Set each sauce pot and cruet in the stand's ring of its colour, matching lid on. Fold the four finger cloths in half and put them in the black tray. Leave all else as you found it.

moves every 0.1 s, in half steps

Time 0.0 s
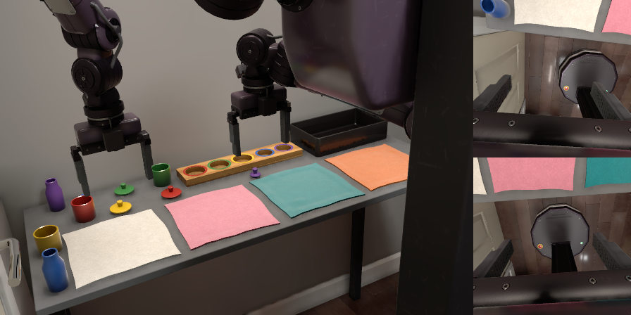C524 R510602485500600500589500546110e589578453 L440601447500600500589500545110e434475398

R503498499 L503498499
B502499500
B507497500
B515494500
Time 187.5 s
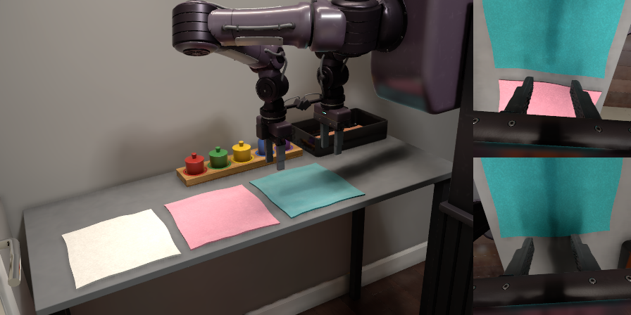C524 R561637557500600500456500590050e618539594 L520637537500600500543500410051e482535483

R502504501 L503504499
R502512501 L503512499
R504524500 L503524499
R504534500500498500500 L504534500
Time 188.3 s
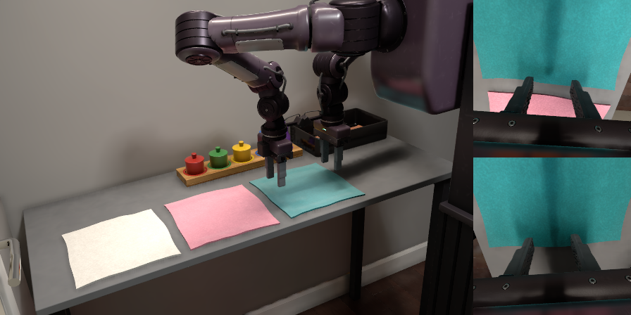C524 R562651557500600500456500590050e616548593 L520651537500600500544500410051e482542488

R502544501500498500500 L503544499
R502536501 L504538500502500501500
R504526500 L504526500
R504516500 L504514500
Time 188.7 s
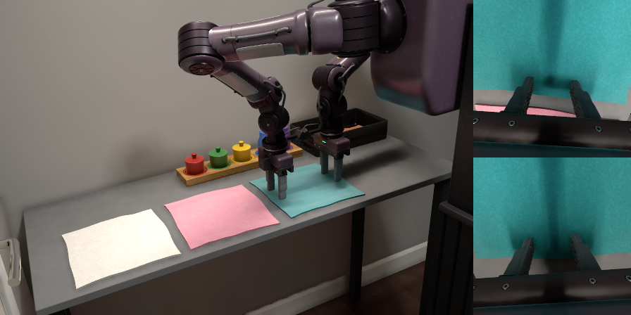C524 R562660558501600500455500589050e615552591 L520660537500600500544500410051e483546490

L503506499
hold
hold
hold
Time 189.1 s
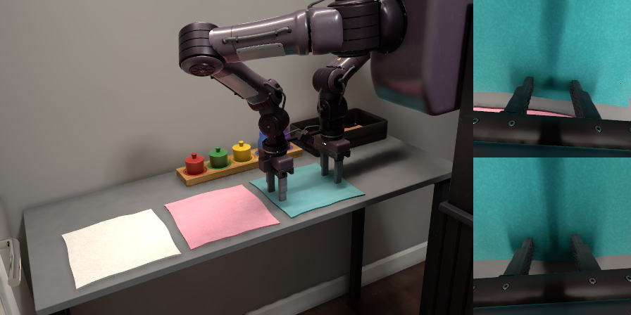C524 R562661558500600500455500589050e615552591 L521661537500600500544500410051e483547490

hold
hold
R504500500
R506500501
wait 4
R503500499 L503500499
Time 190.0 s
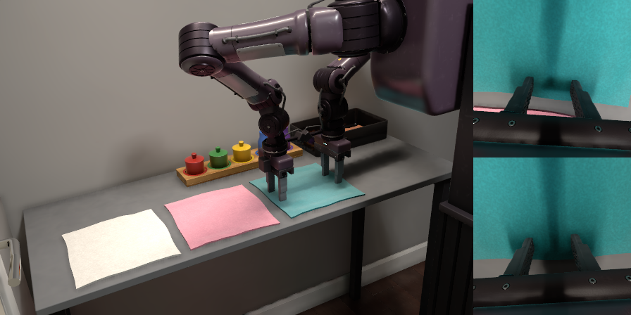C524 R562661558500600500455500589050e616552591 L521661537500600500544500410051e483547490

R503502499 L503502499
L503502499
R503502499
L503502499
R503502499
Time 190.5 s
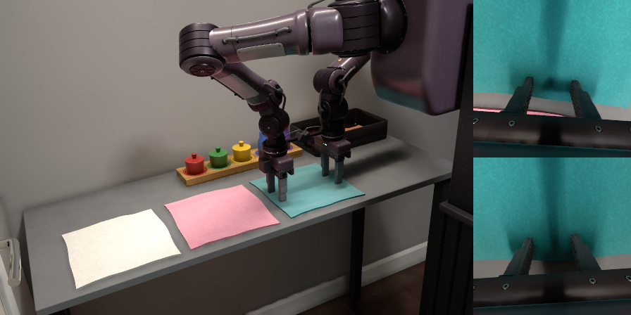C524 R563661558500600500455500589050e616553591 L521661537500600500544500410051e483547490

hold
hold
R503502499
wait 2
R503502499500500500495 L503502499500498500495
hold
L503500499500500500500
hold
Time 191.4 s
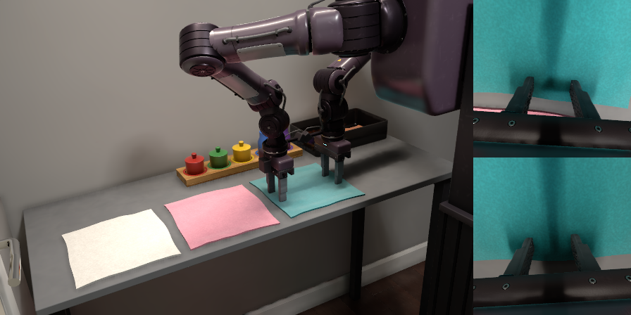C524 R563661558500600500455500589050e616553591 L521661537500600500545500411046e483547490

L503502499500500500495
R503504499500500500495
L503502499500500500495
R503502499500500500495
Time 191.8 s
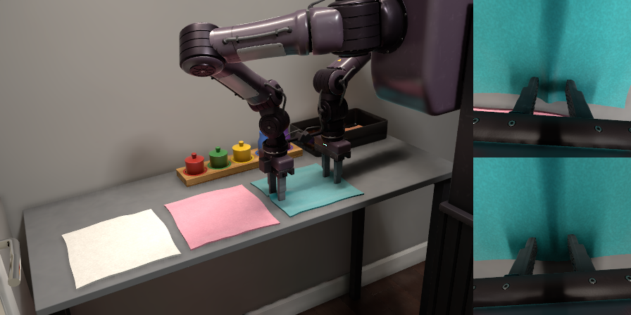C524 R562661558500600500455500589042e615553591 L521661537500600500545500411037e483547491

L501502498500500500495
R503502499500500500495
L501500498500500500495
R503504499500500500495 L501502498
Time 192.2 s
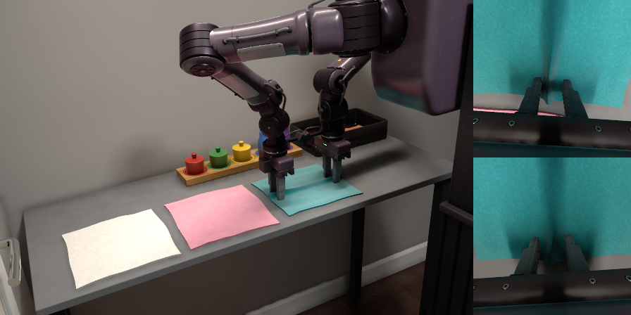C524 R562661558500600500455500589033e615553591 L521661537500600500545500411028e483547490

L500502500500500500495
R503502499500500500495
L503502499500500500495
R502504501500500500495
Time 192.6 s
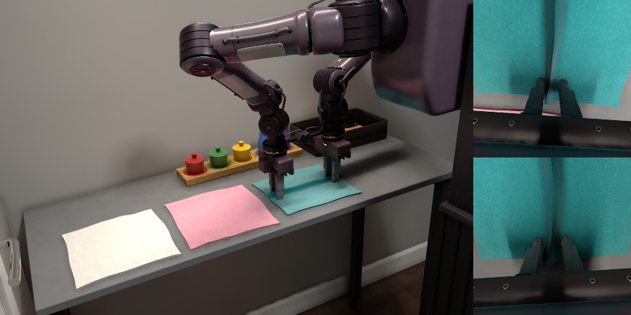C524 R562661558500600500455500589024e615553591 L521661537501600500545500411019e483547490

L501502498499500502495
R503504499500502500495
L503502499500500500495
R503504499500500500495
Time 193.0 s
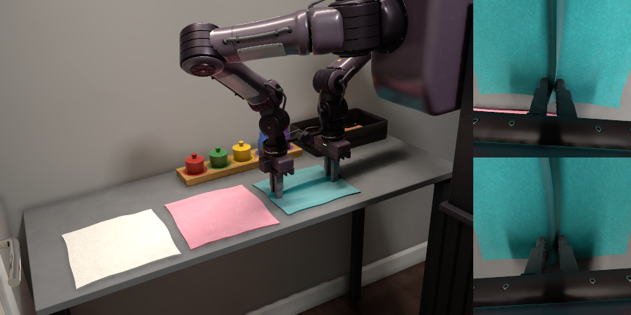C524 R562661558501600500455500589016e615553591 L521661537500600500545500411010e483547491

L502502496500500500497
R503504499500500500497
L503502495500500500497
R503504499500500500497
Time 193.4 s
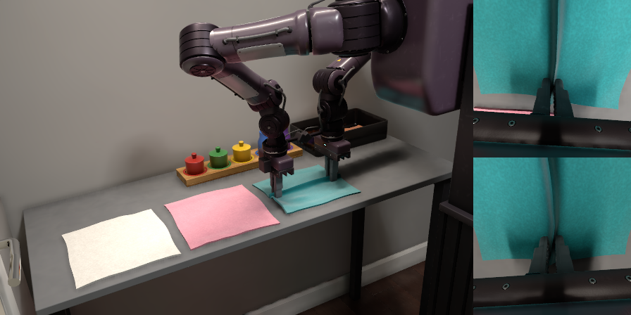C524 R562661558501600500455500589008e615553591 L520661537500600501545501411005e483547490

hold
hold
L502504496
R503504499499500502497 L502504496498500499504
hold
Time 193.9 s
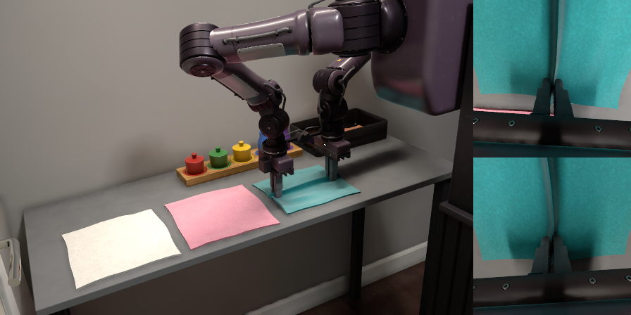C524 R562661558500600500455500589004e615553591 L520661537500600501545501411005e483547490

L502502496
R503504499500500500504
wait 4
R503506499
hold
R503504499
hold
hold
R503498499 L503496495
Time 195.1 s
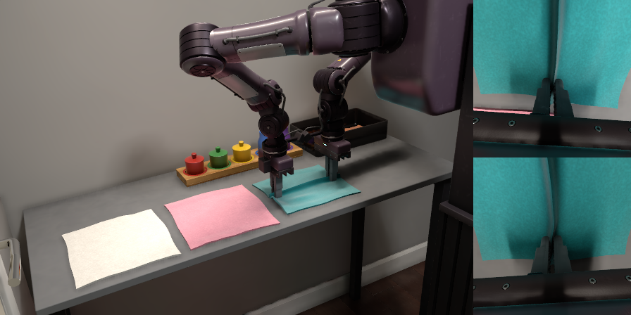C524 R562661558500600500455500589004e616553591 L520661537501600501545500411005e483547490

R503488499 L503488495
R504472497 L502472496499500502500
R504456497 L504456497
R503446499 L504444497
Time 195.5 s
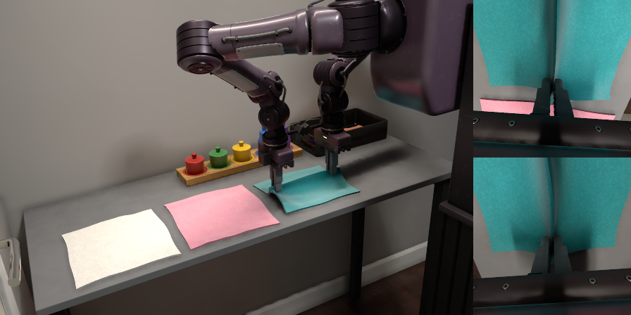C524 R562656558500600500455500589004e617550593 L521656537500600500545500411005e482545488

R503440499 L502438496
R501436498 L503436499
R503438499 L503438499
R506438501e504460506 L504438502
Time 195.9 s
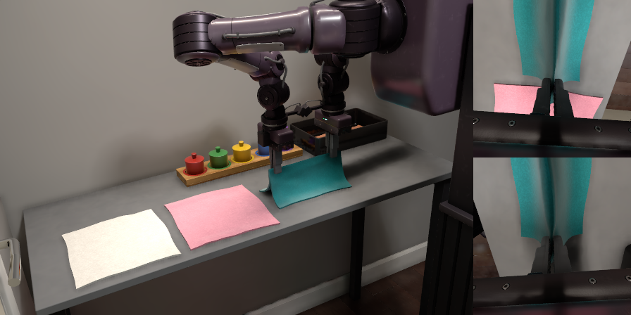C524 R562641558500600500455500589004e618543595 L521640536500600500545500411005e482540483

R509438505 L509440505e501474503
R519444512502500501500e513446505 L520444510501500503500
R528450519e523444507 L528448519
R535454525504500502500e531448509 L536452525504500502500
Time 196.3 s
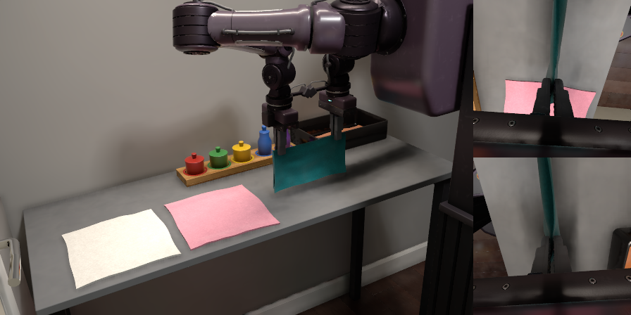C524 R566630560499600501455499589004e623531596 L524630539499600501545501411005e482535485

R539458529504502502500e535444507 L541458530504500502500
R545466530504502502500e543454508 L544466532505500503500e512468556
R546470533505500503500 L546472533505500503500e516460560
R547476535 L547476535505500503500e520466562
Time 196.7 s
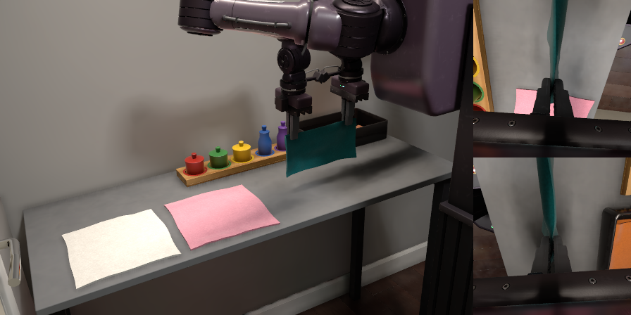C524 R576621568497600505455495589004e633521599 L534621547497600505545506411005e484528497

R549482536504500500500 L549480536e525466565
R550486539506500501500 L550484539504500502500e529472566
R550488539505500503500 L550488539505500503500e529482562
R550488539504500502500 L550488539505500503500
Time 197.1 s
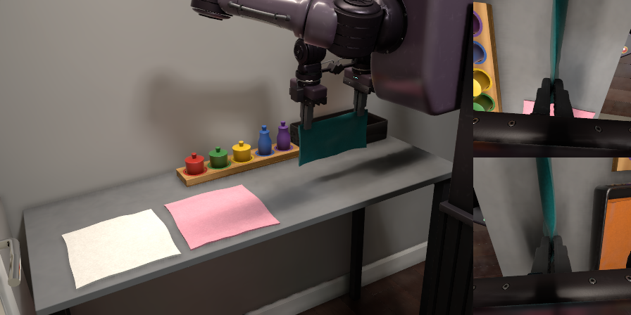C524 R586618577496600508455491589004e646518601 L545618556495600508545509411005e491522511

R548488538504502502500 L550488539505500503500
R547490540505502503500 L548490538e536484552
R547492540 L547490540504500500500e546472551
R547492540504500500500 L546490542506500501500e547478549
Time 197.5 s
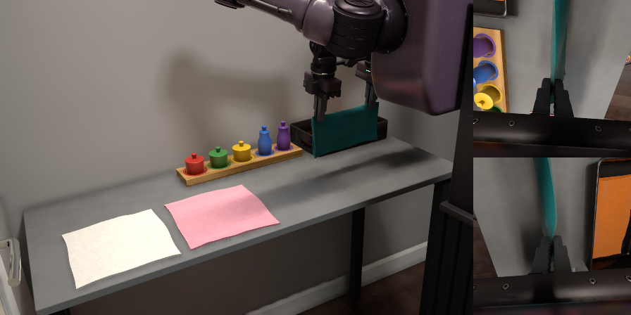C524 R595616585495599510456489589004e661517602 L554616564494599510545511411005e500518523

R546492542506500501500 L543492542505502503500e544488545
R542492544507500504500 L542494544505502503500
R542492546507500504500 L542492546507500504500
R539492547505500503500 L539492547507500504500
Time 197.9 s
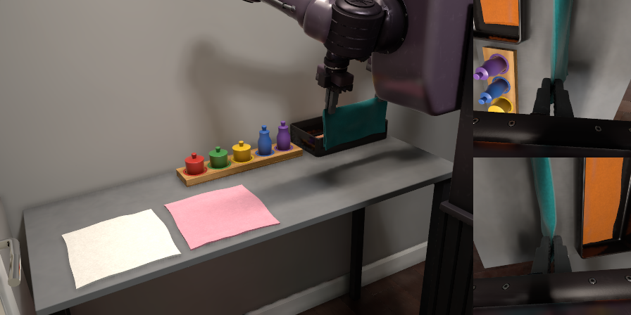C524 R605615595493599514456484588004e676518600 L563615574492599514544516411005e510517533

R534494551508500502500 L535494550508500502500
R529494553508502502500 L529496553508500502500
R524494555507502504500 L521496556507500504500
R517494558509500505500 L518494557509500505500
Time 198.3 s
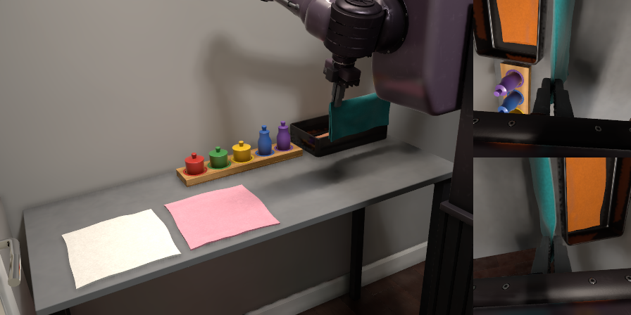C524 R612614609490598520457478588004e687520596 L571614589490598519543522413005e519517540

R515496559509500505500 L515494557509500505500
R507496560509500505500 L507496560510500503500e536498518
R500496561512500504500 L500496561510500503500
R491496561512500504500 L490496560512500504500
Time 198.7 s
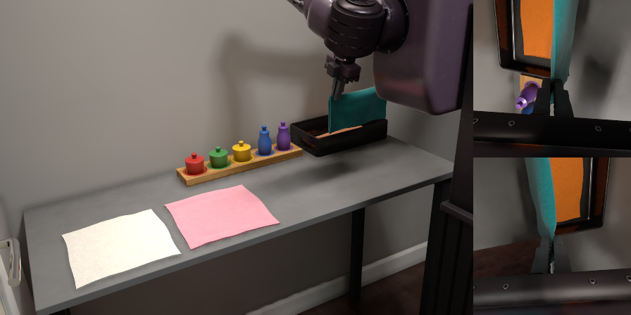C524 R614613622488596525458472586004e691522595 L573613601487596524543528414005e526517544

R482496558511500505500 L482498558512500506500
R473498556512500506500 L475498557514500507500
R472500555514500507500 L472500555514500507500
R472502555516500508500e477500510 L470504554515500506500
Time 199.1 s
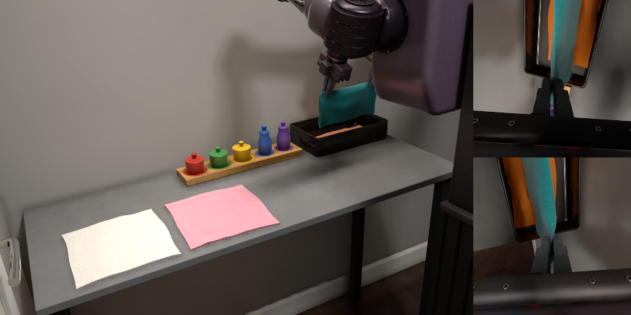C524 R609614635484593533459463583004e688523597 L568613614483593533541537417005e529519546

R470504554516500508500e474500511 L470506554515500506500
R470508554514500507500e476508512 L470508554514500507500
R471512552514500507500e472516515 L470512554514500507500
R474518552514500507500 L472518551514500507500
